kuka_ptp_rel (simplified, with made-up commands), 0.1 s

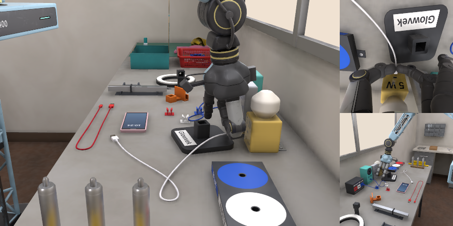R joints 33 55 30 103 -39 25 -87, 747 -94 40, 14 11 -98, -28 96 7, 0, tips 0 -13 158, 30 111 168, 0 9 160, -30 110 168. Torso joints 577. Camera 721 -830 351, -15 93 -34, 99 16 1

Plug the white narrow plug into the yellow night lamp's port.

PTP_REL {A1 0.00, A2 0.07, A3 0.14, A4 -0.32, A5 0.09, A6 0.28, A7 -0.11}
